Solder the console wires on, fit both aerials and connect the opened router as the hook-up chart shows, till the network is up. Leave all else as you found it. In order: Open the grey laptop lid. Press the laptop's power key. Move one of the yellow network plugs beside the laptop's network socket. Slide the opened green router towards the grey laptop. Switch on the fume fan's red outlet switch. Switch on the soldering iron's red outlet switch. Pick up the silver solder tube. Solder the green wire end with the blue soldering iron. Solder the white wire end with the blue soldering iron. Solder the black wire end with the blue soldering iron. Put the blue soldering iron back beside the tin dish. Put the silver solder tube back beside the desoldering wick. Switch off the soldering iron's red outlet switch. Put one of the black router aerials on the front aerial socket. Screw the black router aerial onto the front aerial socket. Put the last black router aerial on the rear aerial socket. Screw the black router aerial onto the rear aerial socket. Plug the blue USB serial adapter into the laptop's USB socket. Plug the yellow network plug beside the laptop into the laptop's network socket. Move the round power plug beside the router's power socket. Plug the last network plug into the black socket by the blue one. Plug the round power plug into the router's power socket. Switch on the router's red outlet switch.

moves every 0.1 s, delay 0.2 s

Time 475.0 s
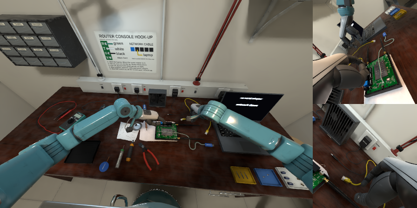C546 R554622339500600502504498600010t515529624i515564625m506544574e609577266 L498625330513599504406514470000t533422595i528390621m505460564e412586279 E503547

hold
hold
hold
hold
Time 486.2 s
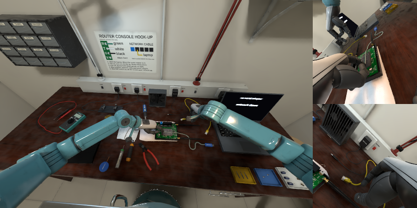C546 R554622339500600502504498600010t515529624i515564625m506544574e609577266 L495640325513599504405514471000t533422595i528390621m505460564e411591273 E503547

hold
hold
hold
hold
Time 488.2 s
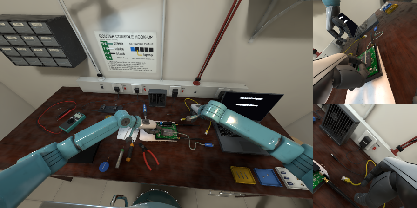C546 R554622339500600502504498600010t515529624i515564625m506544574e609577266 L495640325513599504405514471000t533422595i528390621m505460564e411591273 E503547

hold
hold
hold
hold
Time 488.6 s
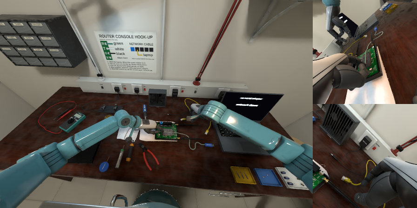C546 R554622339500600502504498600010t515529624i515564625m506544574e609577266 L495640325513599504405514471000t533422595i528390621m505460564e411591273 E503547

hold
hold
hold
hold
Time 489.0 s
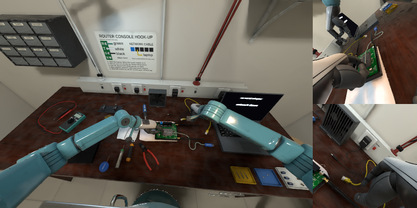C546 R554622339500600502504498600010t515529624i515564625m506544574e609577266 L495640325513599504405514471000t533422595i528390621m505460564e411591273 E503547

hold
hold
hold
hold
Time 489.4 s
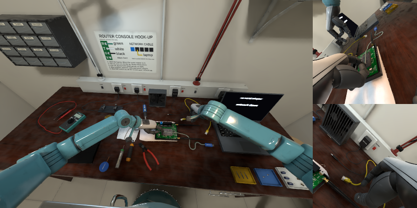C546 R554622339500600502504498600010t515529624i515564625m506544574e609577266 L495640325513599504405514471000t533422595i528390621m505460564e411591273 E503547

hold
hold
hold
hold
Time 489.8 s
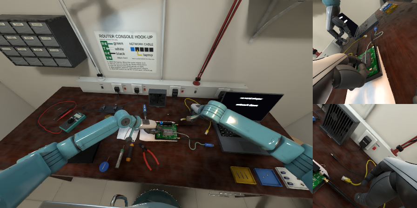C546 R554622339500600502504498600010t515529624i515564625m506544574e609577266 L495640325513599504405514471000t533422595i528390621m505460564e411591273 E503547

hold
hold
hold
hold
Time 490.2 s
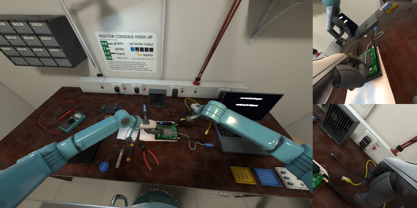C546 R554622339500600502504498600010t515529624i515564625m506544574e609577266 L495640325513599504405514471000t533422595i528390621m505460564e411591273 E503547

hold
hold
hold
hold
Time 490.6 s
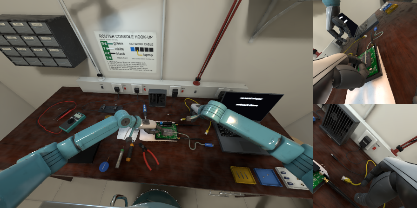C546 R554622339500600502504498600010t515529624i515564625m506544574e609577266 L495640325513599504405514471000t533422595i528390621m505460564e411591273 E503547

hold
hold
hold
L500498500
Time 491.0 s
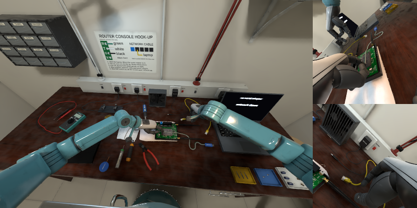C546 R554622339500600502504498600010t515529624i515564625m506544574e609577266 L495640325513599504405514471000t533422595i528390621m505460564e411591273 E503547

L500494501
L501489503
L502484505
L504478507
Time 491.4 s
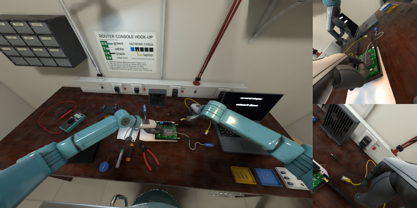C546 R554622339500600502504498600010t515529624i515564625m506544574e609577266 L495638325513599504405514471000t533422595i528390621m505460564e410590274 E503547

L505474509
L504476508
L503481506
L502489504
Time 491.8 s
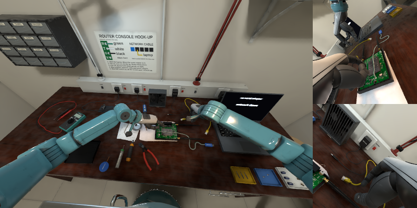C546 R554622339500600502504498600010t515529624i515564625m506544574e609577266 L497629329513599504405514471000t533422595i528390621m505460564e411587278 E503547

hold
hold
hold
hold
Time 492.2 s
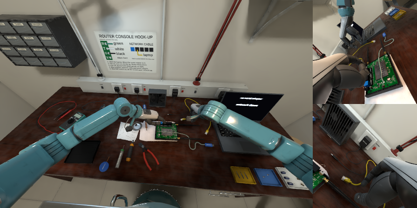C546 R554622339500600502504498600010t515529624i515564625m506544574e609577266 L498625330513599504405514471000t533422595i528390621m505460564e412586279 E503547

hold
hold
L499500500
hold
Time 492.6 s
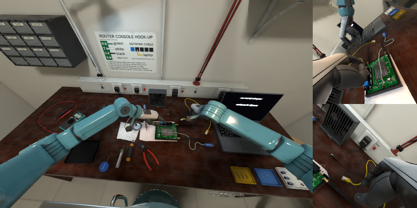C546 R554622339500600502504498600010t515529624i515564625m506544574e609577266 L498625330513599504405514471000t533422595i528390621m505460564e412586279 E503547

hold
hold
hold
hold
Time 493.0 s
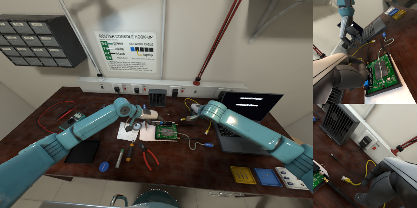C546 R554622339500600502504498600010t515529624i515564625m506544574e609577266 L498625330513599504405514471000t533422595i528390621m505460564e412586279 E503547

hold
hold
hold
hold
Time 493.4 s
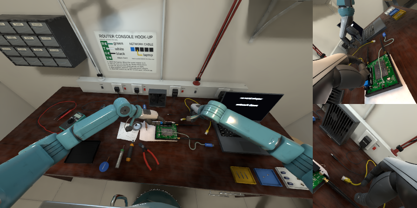C546 R554622339500600502504498600010t515529624i515564625m506544574e609577266 L498625330513599504405514471000t533422595i528390621m505460564e412586279 E503547

hold
hold
hold
hold
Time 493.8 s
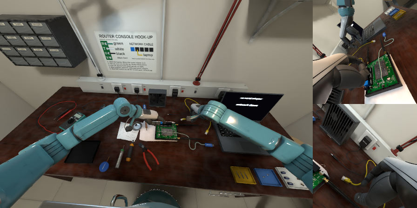C546 R554622339500600502504498600010t515529624i515564625m506544574e609577266 L498625330513599504405514471000t533422595i528390621m505460564e412586279 E503547

hold
hold
hold
hold
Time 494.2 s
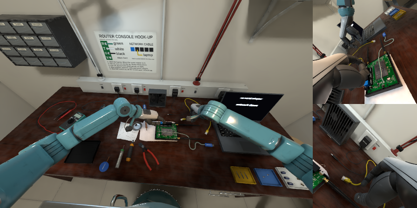C546 R554622339500600502504498600010t515529624i515564625m506544574e609577266 L498625330513599504405514471000t533422595i528390621m505460564e412586279 E503547

hold
hold
L499508497
L498516494
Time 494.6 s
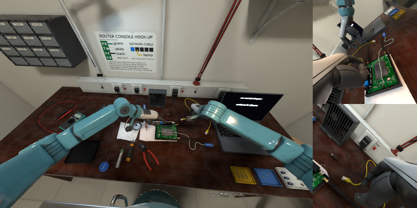C546 R554622339500600502504498600010t515529624i515564625m506544574e609577266 L498625330513599504405514471000t533422595i528390621m505460564e412586279 E503547

L497521493
L496521493
L496520493
L497519493
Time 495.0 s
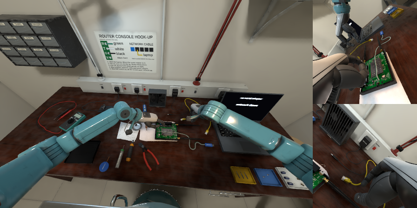C546 R554622339500600502504498600010t515529624i515564625m506544574e609577266 L497632328513599504405514471000t533422595i528390621m505460564e411589276 E503547

L498515495
L499511498
L500505499
hold
